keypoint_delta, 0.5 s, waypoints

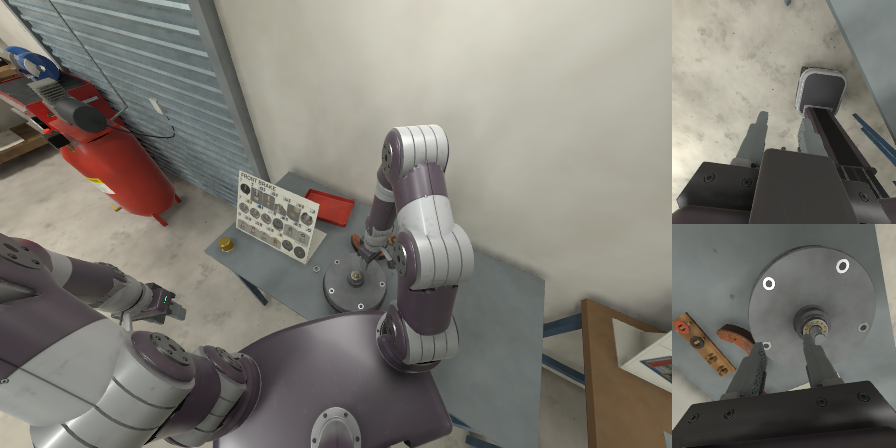R 120 721 366, 0 100 2, -74 1 -67, 46. L -429 613 152, 0 100 1, 98 0 19, 40. Base. Camera 931, 0 81 59, 100 0 0

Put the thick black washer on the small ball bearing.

R589540585499497519505503501 L500500501 B500500500
